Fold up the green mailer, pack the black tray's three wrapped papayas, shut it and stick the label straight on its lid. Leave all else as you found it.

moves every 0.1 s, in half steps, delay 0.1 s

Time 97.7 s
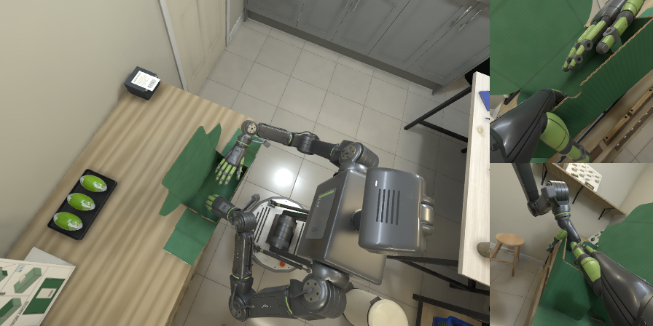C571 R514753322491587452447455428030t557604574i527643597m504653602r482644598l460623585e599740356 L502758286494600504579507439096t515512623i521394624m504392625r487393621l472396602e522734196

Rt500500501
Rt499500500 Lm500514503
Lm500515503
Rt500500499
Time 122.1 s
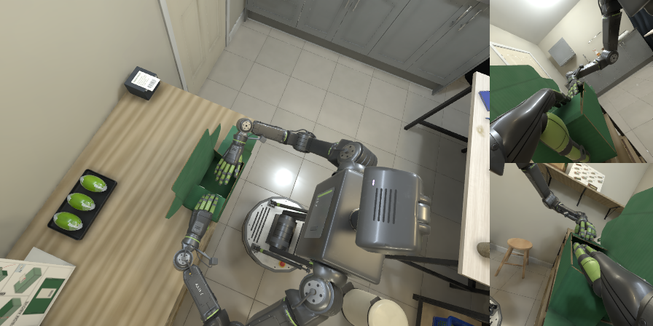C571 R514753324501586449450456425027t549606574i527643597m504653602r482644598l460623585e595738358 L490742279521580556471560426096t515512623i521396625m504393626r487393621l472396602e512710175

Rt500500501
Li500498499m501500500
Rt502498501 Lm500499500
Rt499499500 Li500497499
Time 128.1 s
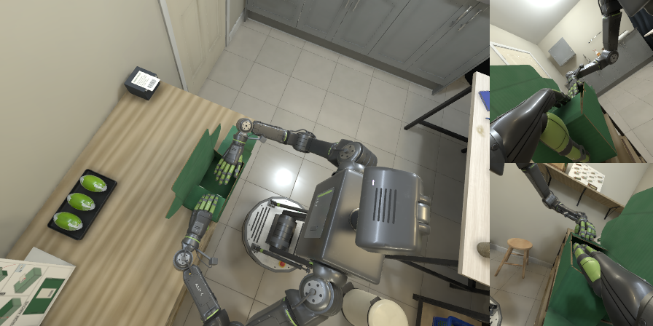C571 R514753324501586449450456425028t550605574i527643597m504653602r482644598l460623585e595738358 L490743279521580556471560425096t515512623i521394624m504394625r487393621l472396602e512710175

hold
hold
Rt500499500
Rt501499500
Rt501500500
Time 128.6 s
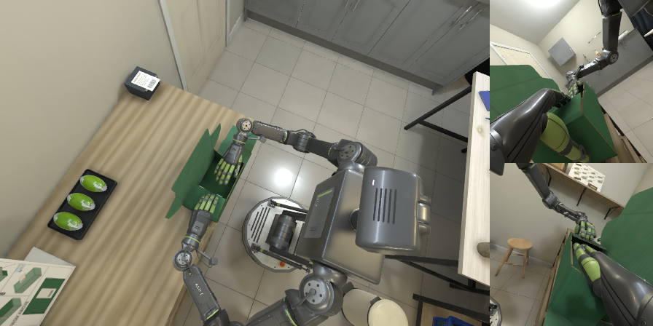C571 R514753324501586449450456426028t549606574i527643597m504653602r482644598l460623585e595738358 L490743279521580556471560425096t515512623i521394624m504394625r487393621l472396602e512710175

Rt500501500
Rt499501500
Rt500499500
Rt500499500
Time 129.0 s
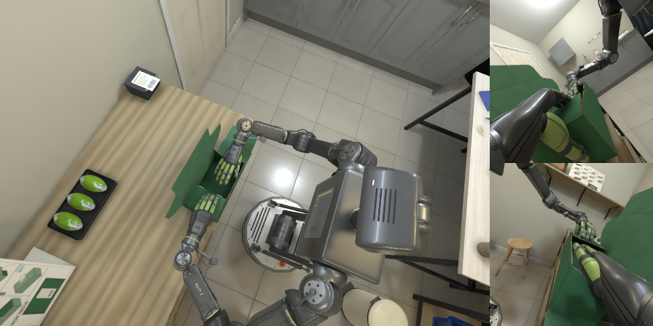C571 R514753324501586449450456426027t550606574i527643597m504653602r482644598l460623585e595738358 L490743279521580556471560425096t515512623i521394624m504394625r487393621l472396602e512710175

Rt502498500
Rt502499501
hold
Rt503499501
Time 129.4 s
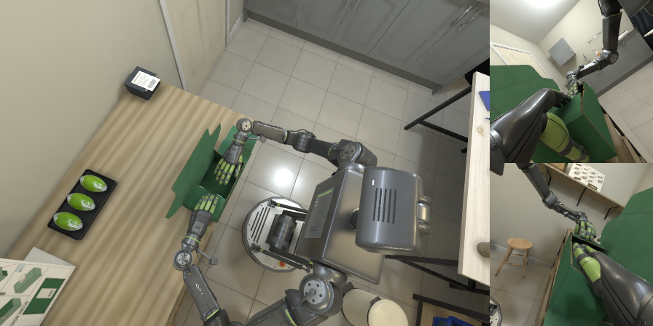C571 R514753324501586449450456425029t552604575i527643597m504653602r482644598l460623585e595738358 L490743279521580556471560425096t515512623i521394624m504394625r487393621l472396602e512710175

Rt499500500
hold
Rt499501499
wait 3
R506516499492500490500
R509514498489502485500
R509512498488502483500
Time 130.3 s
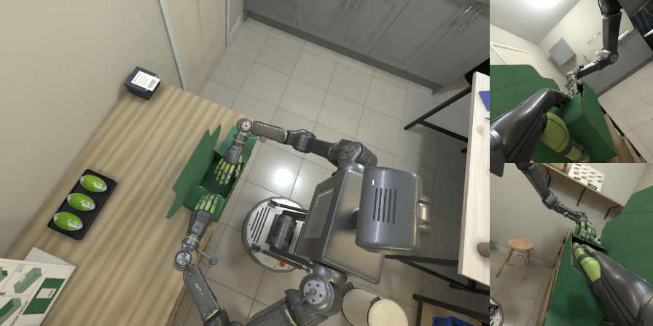C571 R515753323503585447448456426028t552605574i527643597m504653602r482644598l460623585e595738358 L490743279521580556471560425096t515512623i521394624m504394625r487393621l472396602e512710175

R507512498490502483500
R504514501491502486500
hold
hold
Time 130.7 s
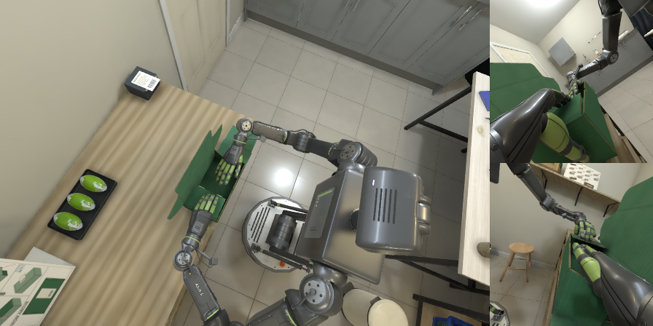C571 R516753323506584446446457428028t552605574i527643597m504653602r482644598l460623585e595738358 L490743279521580556471560425096t515512623i521394624m504394625r487393621l472396602e512710175

hold
Lm501502500
hold
hold
Lm500501500
Rt499500501
hold
hold
hold
Rt499500500 Lm500501501
hold
hold
Rt499501499
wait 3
Lm499501500
hold
hold
Rt500499501
Rt501499501
hold
Lm500501500
Rt499500500
Rt499501500 Lm501501500
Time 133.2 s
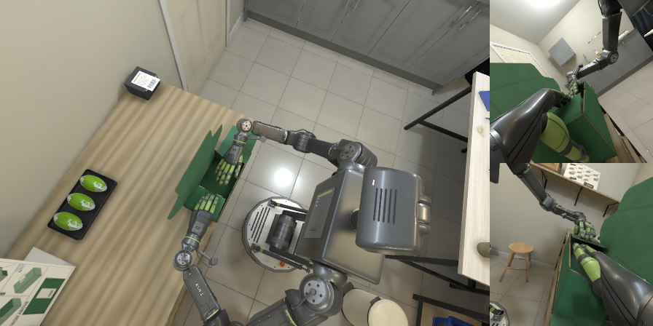C571 R516753323506584446446457428028t550605575i527643597m504653602r482644598l460623585e595739357 L490743279521580556471560425096t515512623i521394624m504394625r487393621l472396602e512710175

hold
hold
Rt499500499
Rt499500499
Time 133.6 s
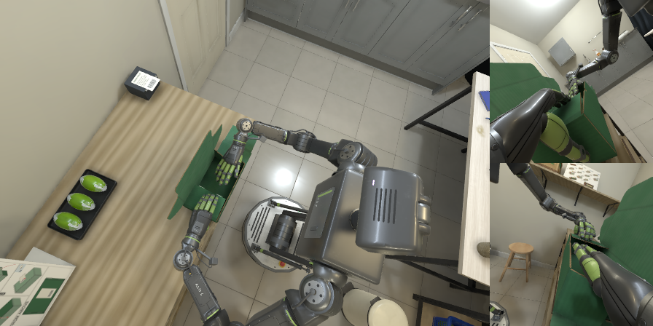C571 R516753323506584446446457428028t550606575i527643597m504653602r482644598l460623585e595739357 L490743279521580556471560425096t515512623i521394624m504394625r487393621l472396602e512710175

Rt501499500
Rt503499500
hold
Rt501500500
hold
Rt499500500 Lm499502500
hold
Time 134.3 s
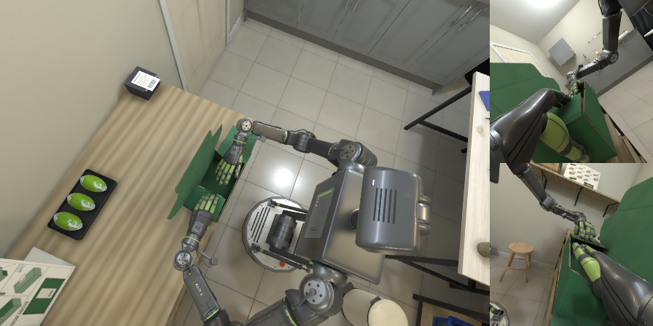C571 R516753323506584446446457428028t551605574i527643597m504653602r482644598l460623585e595739357 L490743279521580556471560425096t515512623i521394624m504394625r487393621l472396602e512710175

Rt499500500
Rt499501500 Lm500501501
Rt498501500
hold
Rt501499500
Rt501499500
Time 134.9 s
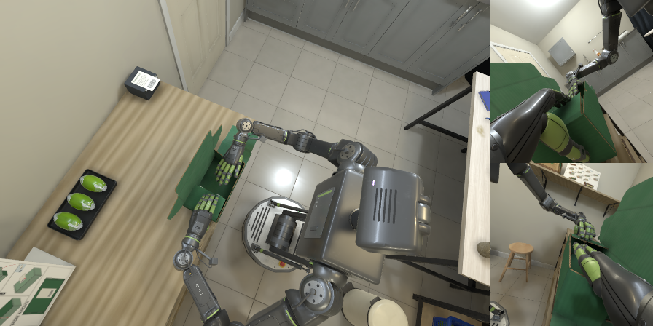C571 R516753323506584446446457428027t550606574i527643597m504653602r482644598l460623585e595739357 L490743279521580556471560425096t515512623i521394624m504394626r487393621l472396602e512710175

Rt503499500
Rt501500500
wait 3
Lm501501500
hold
Lt500498501i500502501r500501500l500501501
L497502503498502500500t500489502i500509502m500501500r500505500l500504502
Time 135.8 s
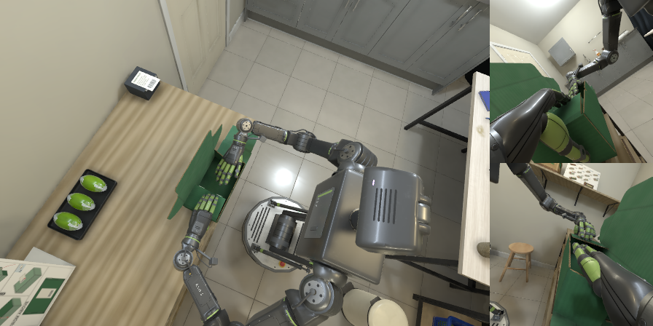C571 R516753323506584446446457428028t552605574i527643597m504653602r482644598l460623585e595739357 L490743279521580556471560425096t515512623i521394624m504394625r487393621l472396602e512710175

L494506507494504501500t500490501i500508501m499500500r500505500l500503502
L490508508489504502500i500498500r500505500
L487506509489504502500t499492502i500498499m500502500l500501501
L489508510489504502500
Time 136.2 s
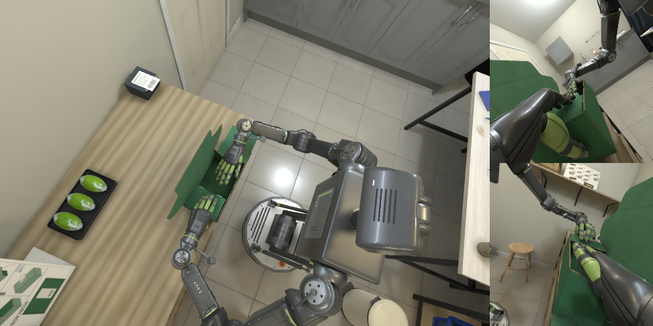C571 R516753323506584446446457428028t552605574i527643597m504653602r482644598l460623585e595739358 L489744279522583552469556423092t516504624i521400626m504394625r488399622l472399604e510709178

L489508510491504502500t499493501i500504501m500504500r500503500l500503502
L492508508491502502500
L492508508489502503500
L492508506489502503500
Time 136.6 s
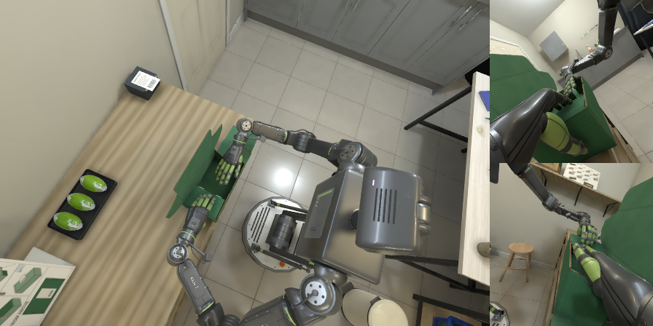C571 R516753323507584445446457428028t552605574i527643597m504653602r482644598l460623585e595738358 L487745280523586546467551421085t516501625i521403627m504398625r488402621l472402606e508708181

L495508505491502504500t498496500m500501500r500501500
L497508503491502504500i500500499
L499506504491500504500t499497500m500502500r500501500l500501500
L499506504489500503500i500500499r500502500
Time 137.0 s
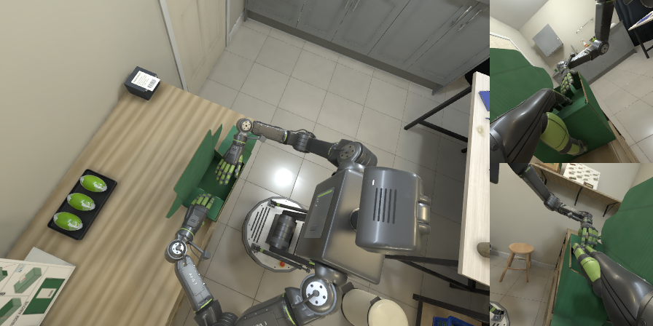C571 R516753323507584445446457428028t552605574i527643597m504653602r482644598l460623585e595738358 L485747280521590539464544418081t515498625i521405627m504399625r488403621l472403606e506707183

Rt500499501 L500508502488500505500t500497500i500499499l500501501
L500508502488500505500m500501500
L500508500488500505500t501497500i500498498r500501500
L500506502488500505500i500498498m500502500r500501500l501501501
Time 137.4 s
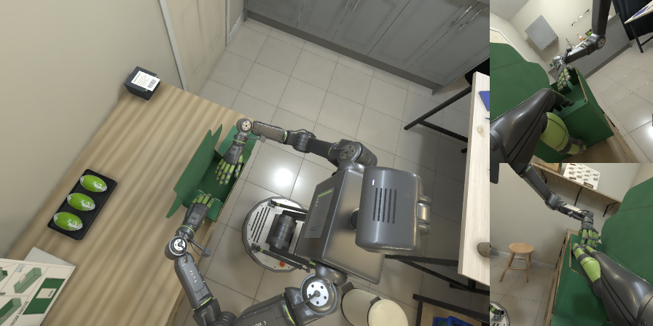C571 R516753323507584445446457428029t551605575i527643597m504653602r482644598l460623585e595738358 L485749280518593532463536415076t515495625i521407628m504400625r488405621l472404606e505705184

L500506500488500505500t500498500i500501498r500502500
Rt500501499 L500506500488500505500t500497500i500503500m500503500r500503500l500503501
L500506500488500505500t500496500i500504500m500503500r500504500l500502501
L500506500486500505500t500496500i500505500m500503500r500502500l500501501
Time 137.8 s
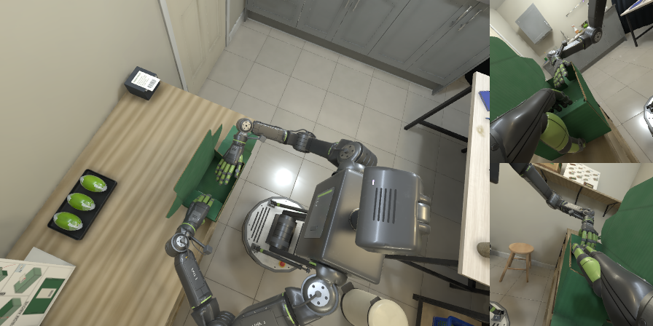C571 R516753323507584445446457428029t552604575i527643597m504653602r482644598l460623585e595738358 L485750280514596524461528412074t515493625i521405626m504402625r488406621l473407608e503703185

L500504500491500504500t500497500m500503500r500502500l499500500
L500502500495500503500t500497500i500504500m500504500l500502501
Lt500496499i500505500m500504500r500502500l500503501
Li500505500
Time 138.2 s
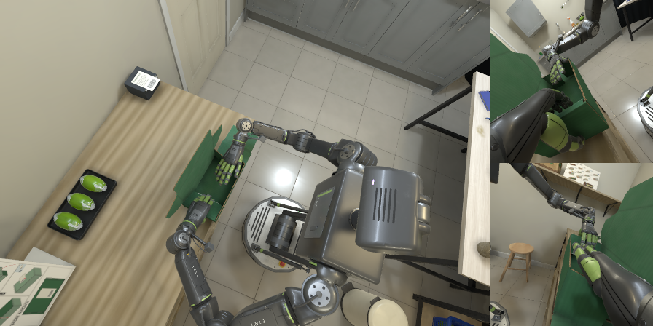C571 R516753323507584445446457428028t552605574i527643597m504653602r482644598l460623585e595739358 L485751279511598518461521410065t515488625i521409625m504407625r488409621l472409609e502701186

R500500502500500500500 Lt500496499i500506500m500504500l500503500
Lt500495500i500506500m500504500r500502500l500503500
R500500500 Li500506500m500504500
Lt500494500i500505500m500503500l500502500
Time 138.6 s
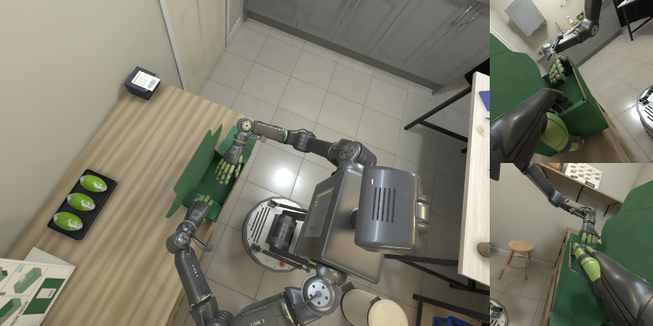C571 R515753323505585447446458427028t552605574i527643597m504653602r482644598l460623585e595739358 L484752279511598517461521410060t516486624i521412625m504410625r488410621l473414609e502701186

Lt500492499i500505500m500503500r500502500l500502500
Lt500490499i500506500m500503500l500502500
Lt500489499i500506500m500503500r500502500
Lt501488499i500507500m500504500r500502500l500502500
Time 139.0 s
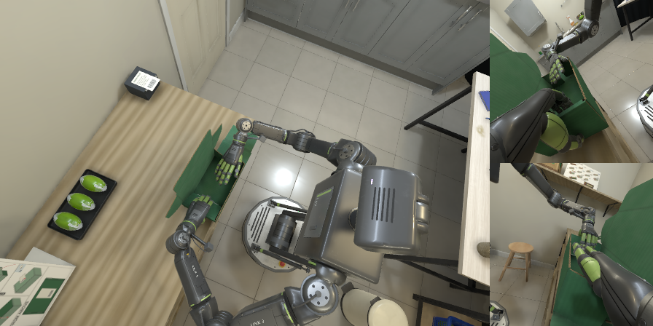C571 R515752323506584446446457428028t552605574i527643597m504653602r482644598l460623585e595739358 L484752279511598517461520410056t515485624i521415625m504413625r488413621l473416609e502701185

Lt501487498i500507500m500505499l500502500
Lt501487498i500508500m500505500r500502500l500502500
Lt501486497i500509499m500505499r500502500l500503500
Lt501486497i500509499m500505499r500503500l500503500
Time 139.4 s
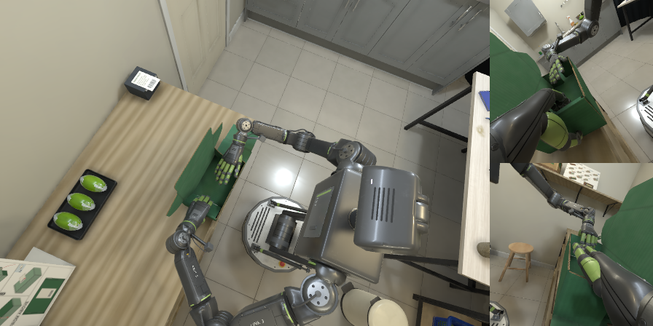C571 R515752323506584446446457428028t552605574i527643597m504653602r482644598l460623585e595738358 L484752279511598518461521410043t516478624i521420625m504418625r488415621l473419609e502701185

Lt501485497i500510499m500505499l500504500
Lt501486497i500510499m500505500r500503500l500504500
R504504499499500498500 L504498501498500501500t501487497i499510499m500505500r500503500l500504500
R504506499497500495500 L504502499491500504500t501487497i499510499m500505500l500504500
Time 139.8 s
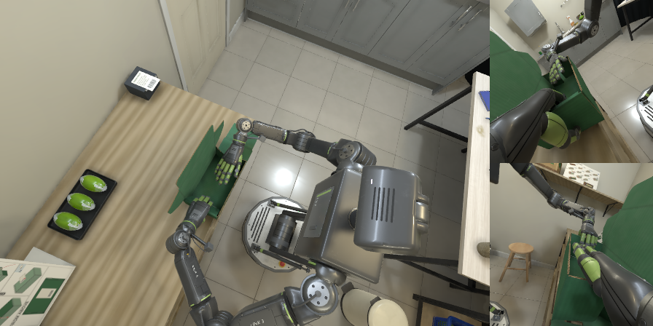C571 R515752323506584446446457428028t552605574i527643597m504653602r482644598l460623585e595738358 L484752279511598518461521410029t516470622i521427625m504424624r488418621l473423609e502701185

R506510499495500495500 L504504499488500505500t501486496i500510498m500505499r500503500l500504500
R506514499493500494500 L502504499488500507500t501485495i500512497m500505499r500503500l500504500
R506516499496498493500 L503504497488500507500t501483494i500513497m500505499r500503500l500503500
Rt500499501 L501504496488500505500t501482494m500505499r500503500
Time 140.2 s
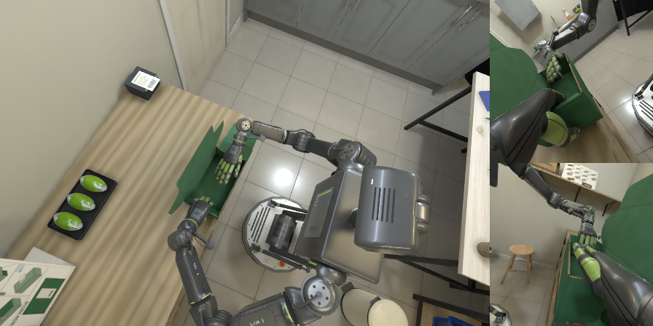C571 R516752323509582444444457429028t552605574i527643597m504653602r482644598l460623585e594738357 L485753279507599511460513409023t516467623i521429625m504428624r488421621l472428609e501699187

R504516499495500497500 L499504496488500505500t502482494i500514497m500505499r500503500
L497506495488502507500t502481493i500515496m500506499r500503500l500502500
L498508493488502507500t502480492i499516496m500507499r500503500
L498510491488500507500t501479492i499517496r500503500
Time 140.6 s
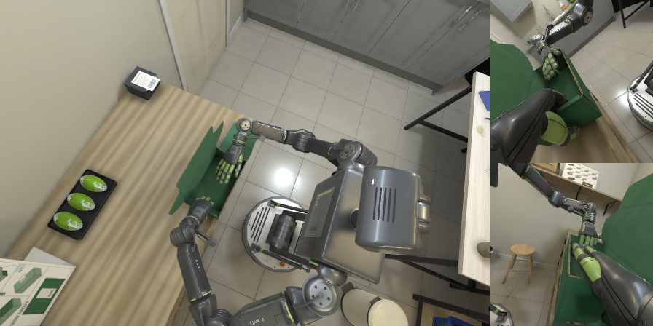C571 R516753323509583444445458428029t551604575i527643597m504653602r482644598l460623585e594738358 L485753278502600503459503409022t516466623i521429625m504428624r488425621l472430609e500697189

Rt500501499 L497512489488500507500t501478491r500504500
L495514488488502507500t502477490i500518495m501507498
L495516486486502507500t502476490m501508498r500504499
L494518484484502508500
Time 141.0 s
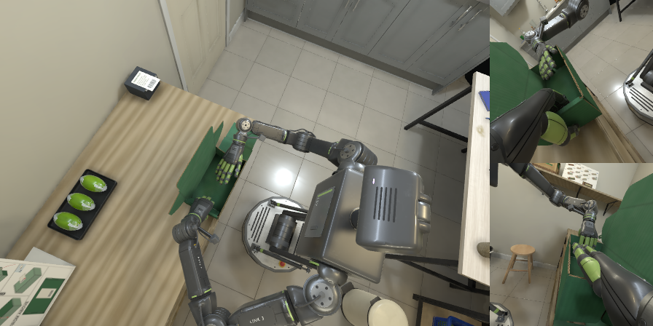C571 R516753323509583444445458428028t552605574i527643597m504653602r482644598l460623585e594738358 L485753278498600497458497409021t516466623i521429625m504429624r488428622l472431609e499695190

L494520484484502508500
L492520482486502507500t502474488i499518496m500508499
L491522479486502507500
L491524479484502508500
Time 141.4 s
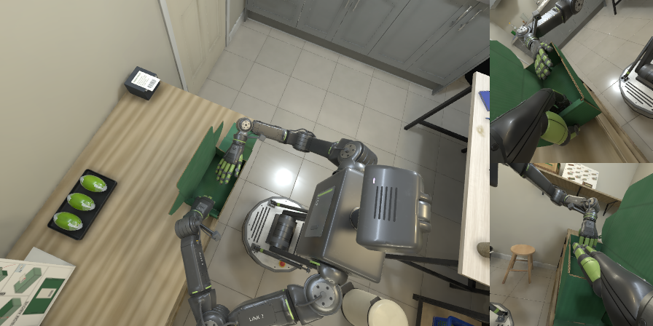C571 R516753323509582444445458428028t551605574i527643597m504653602r482644598l460623585e594738358 L485752278493599492456490411022t517466623i521429624m504428624r488429621l472431609e498694192

L491524479484502506500
L491524479
hold
Rt500499500
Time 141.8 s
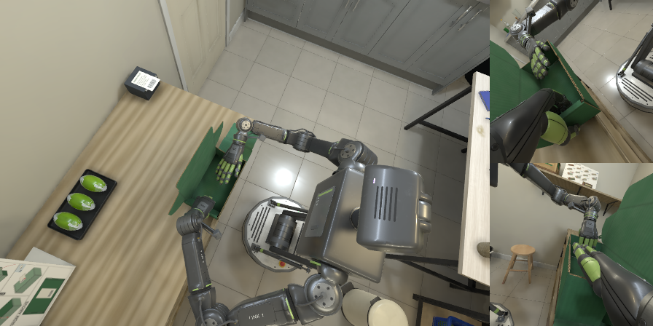C571 R516753323509582444445458428028t551605574i527643597m504653602r482644598l460623585e594738358 L484752278490599489455485412022t517466623i521429625m504428624r488429621l472431609e497693193

hold
hold
Rt501500501
Rt504499501
Rt501500500
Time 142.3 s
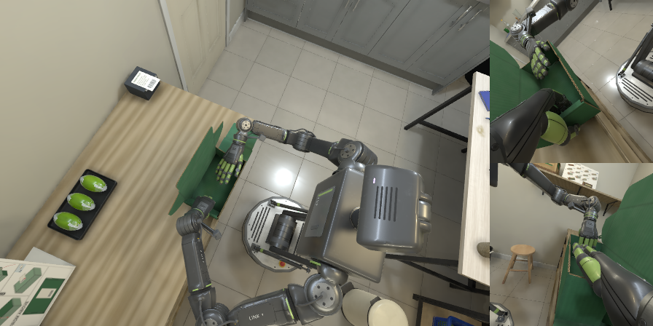C571 R516753323509582444445458428029t551605574i527643597m504653602r482644598l460623585e594738358 L484752278490599489455485412022t517466623i521429625m504428624r488429621l472431609e497693193

Rt499500500
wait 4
Rt500501499
hold
hold
Lt501487495i500509498m500504499r500501500
Rt498500500 Lt501500500i500501500m500501500r500501500
Lt500502500i500498500m500498500r500498500l500498500
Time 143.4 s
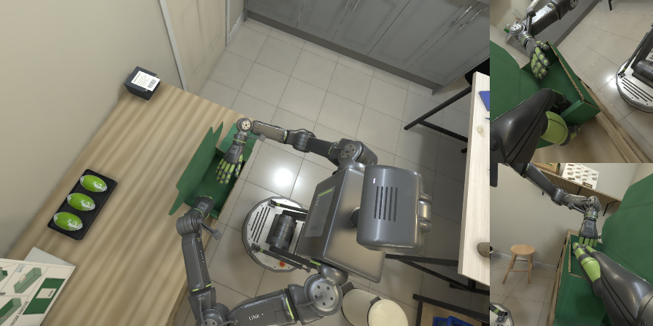C571 R516753323509582444445458428028t552606574i527643597m504653602r482644598l460623585e594738358 L484752278490599489455485412022t517466623i521428625m504428624r488429621l472431609e497693193

hold
Rt499500501 Ll500498500
hold
Li500505500m500503500
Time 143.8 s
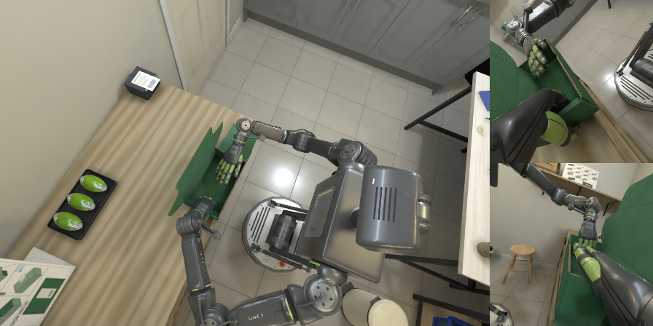C571 R516753323509583444445458428028t549606574i527643597m504653602r482644598l460623585e594738358 L484754277489599487455483412029t517467623i521422625m504423624r488425621l472429609e497694193

Li500506500
R502516499495500495500 Lm500504500r500503500
Li500507500
Li500508499m500505500
Lr500503500
Lt498501501i500501500m500499501r500500501l500505500
R501514496 Li500499500m500498501r500499501
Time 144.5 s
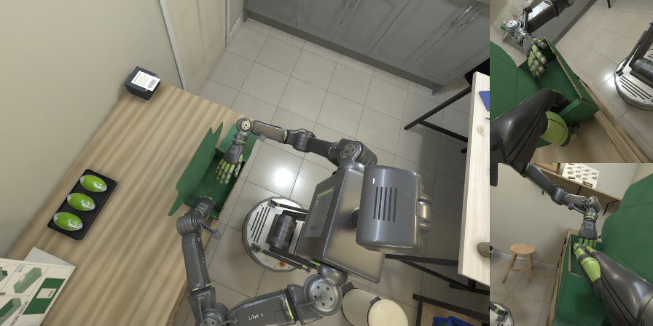C571 R516753323509583445445458428028t549606574i527643597m504653602r482644598l460623585e594738358 L484754277489599486455483412028t517467623i521424625m504424624r487426621l472429609e497694193

Lt499500501r500499500l500505500
L495512488t500498500i500500501l500501500
Li500500501
Lt500497500m500501500r500501500
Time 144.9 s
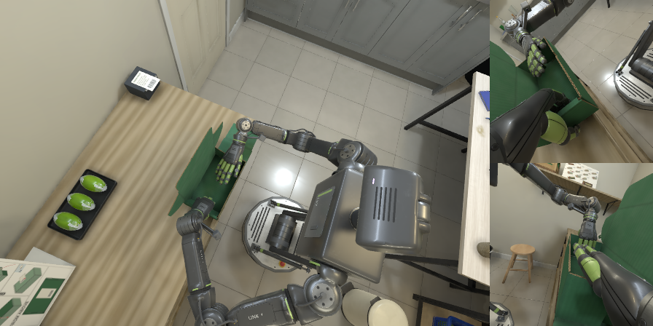C571 R516753323509583445445458428028t549606574i527643597m504653602r482644598l460623585e594738358 L484754277489598486455483412031t515467624i521420626m504421625r487424621l472431610e497694193

Lm500501500r500500501
Lm500501500r500500501
Lt500498500i500500499m500501500r500501500
Lt500498500m500501500
Rt500500499
Lm500501500r500501500
Lt501491496i500507500m500504499r500502500l500493500
Lt502479491i500514499m500507499r500504499
Lt503471485i500519497m501511498r501505499
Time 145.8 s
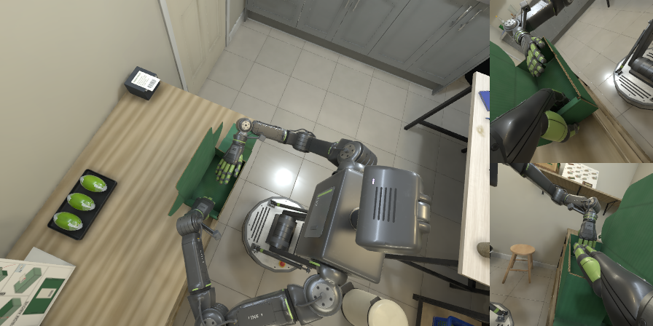C571 R516753323509583445445458428028t549606573i527643597m504653602r482644598l460623585e594738358 L484754276489598486455482412027t516462623i521419625m504420625r487422622l472427610e497694193

Rt500500501 Lt503473487r501506499
Ll500501500
Lm500508499r500505500l500501500
Li499513498r500505500
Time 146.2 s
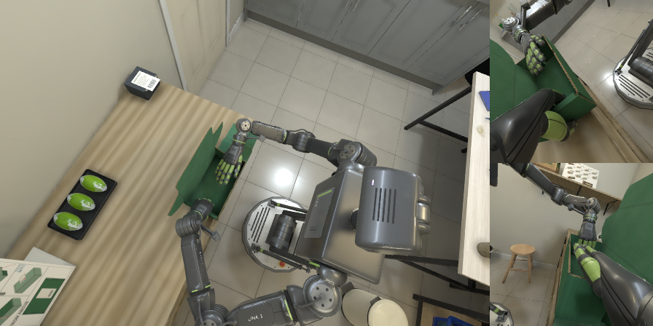C571 R516753323509583445445458428028t549606574i527643597m504653602r482644598l460623585e594738358 L483755275489598485456482412012t516454621i521427624m504427624r488427621l472424610e498694192

Lt503480490i499512498m500506499r500505499l500501500
Lr500505499
Lt503480491i500510498m500504499r500503500
Li500510497
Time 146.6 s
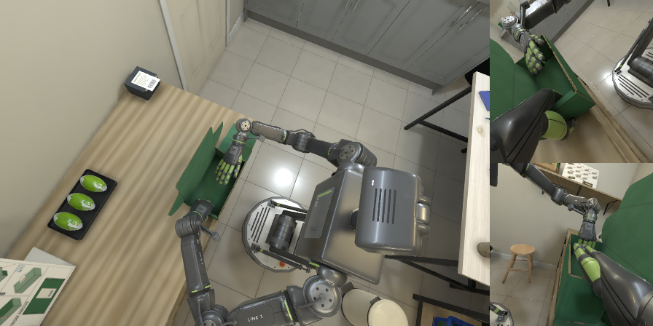C571 R516753323509583445445458428028t549606574i527643597m504653602r482644598l460623585e594738358 L483755274489598485456481412005t516451620i521431624m504431624r488432620l472425610e498694192

Lt502485493i500509498
Lt501494497i500503499m500501500r500501500
Lt500501499i500499500m500499500r500499499l500499500
Lt500503500i500497500m500497500r500497500l500497500
Li500496500m500496500r500496500l500498500
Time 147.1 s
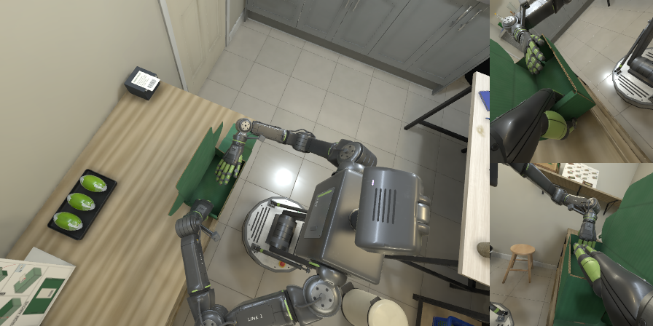C571 R516753323509583445445458428028t549606574i527643597m504653602r482644598l460623585e594738358 L483755275489598485456481412008t516454621i521431624m504430624r488432621l472425610e497694193

Li500498500m500498500r500499500l500502500
Li500502500m500503500r500503500l500506500
Lt500499499i500506500m500506500
Lr500502500
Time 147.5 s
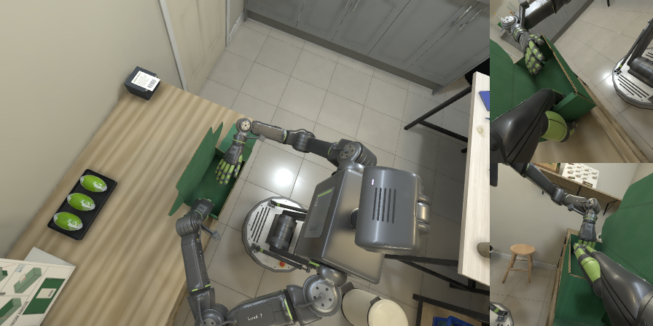C571 R516753323509583445445458428028t549606574i527643597m504653602r482644598l460623585e594738358 L483756275489598485456481412013t515456621i521428624m504428624r488430621l472426610e498694193

hold
Lt500498499
hold
Li499502500
Rt501500500 Lt501497498
Lm500501499
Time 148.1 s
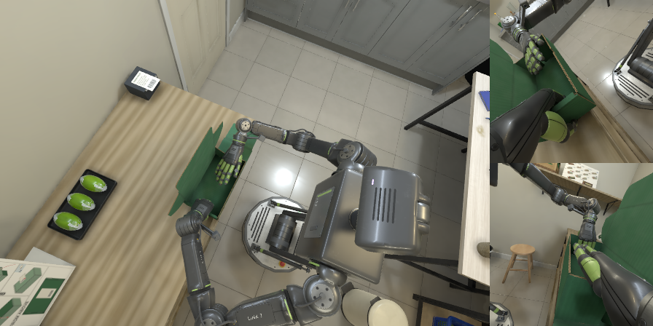C571 R516753323509583445445458428028t549606574i527643597m504653602r482644598l460623585e594738358 L483756275490598485456481412009t515457621i520433625m504433624r488432621l472429610e498694193

Li500502499
Rt501499500
Rt502499500 Li500502499
Rt501499500
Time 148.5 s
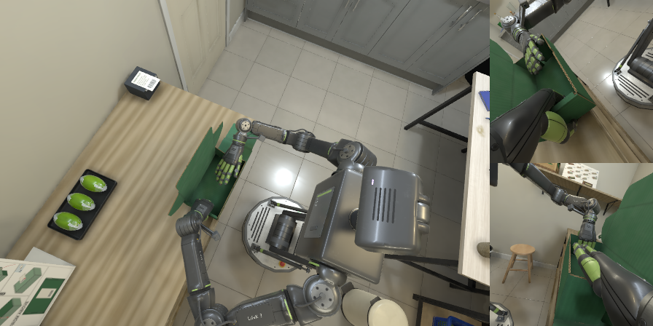C571 R516753323509583445445458428028t551605574i527643597m504653602r482644598l460623585e594738358 L483756275490598485456481412008t516456620i520433624m504433623r488432621l472429610e498694193

Rt502499500 Lt500497499
Rt501500500 Lm500500501
hold
Lt501496499
Rt499500500 Li501503500
hold
hold
Li500503499m500501499
Lt500496499
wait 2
Lt500497499i499503499
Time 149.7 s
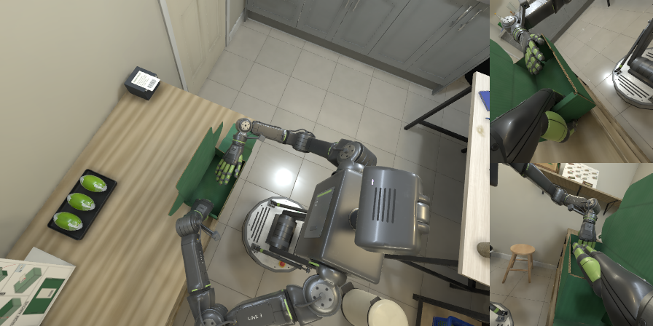C571 R516753323509583445445458428029t551605574i527643597m504653602r482644598l460623585e594738358 L483756275489598485456481412007t516456621i520434624m504433624r488432621l472429610e498694193

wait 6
Lt500498500
hold
hold
hold
hold
hold
Rt500500499 Lt500498499
Li501503499
Rt501500500 Lt500499499
Rt503499500
Rt502500501
hold
Rt498500500
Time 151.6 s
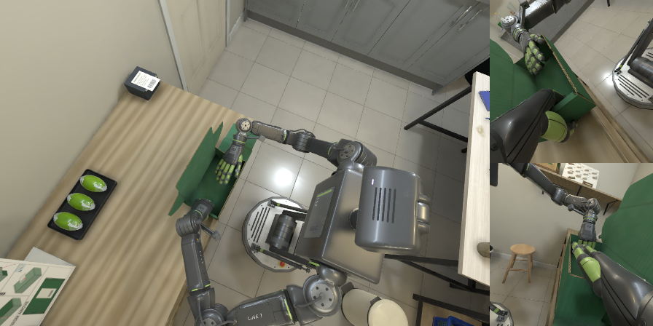C571 R516753323509583445445458428029t554605574i527643597m504653602r482644598l460623585e594738358 L483756275489598485456481412008t515457621i521434624m504433623r488432621l472429610e498694193

Li499503500
hold
Rt498501500
Rt500501500 Li500502499
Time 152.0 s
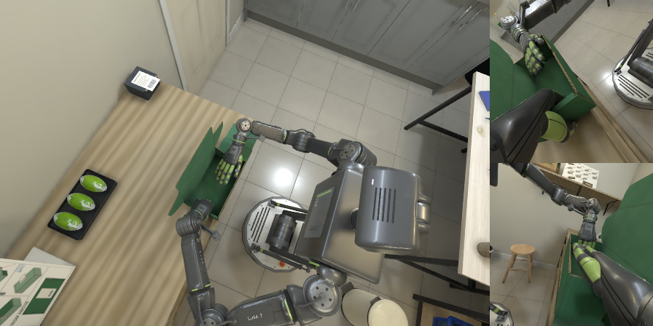C571 R516753323509583445445458428028t551605574i527643597m504653602r482644598l460623585e594738358 L483756275490598485456481412008t515457621i520434624m504433623r488432621l472429610e498694193

hold
Rt499500500
Rt500499500
L502498499
Rt499500500 L504498499
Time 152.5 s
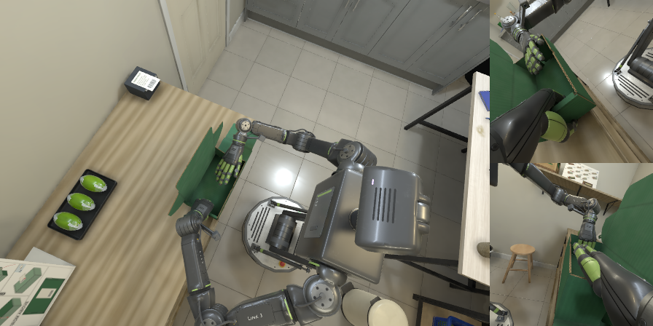C571 R516753323509583445445458428028t550605574i527643597m504653602r482644598l460623585e594738358 L483756275489598485456481412008t515457621i521434624m504433623r488432621l472429610e498694193

Rt499501500 Li500502500
Rt500500501
Rt499501500 Lt501498500
Rt499500500
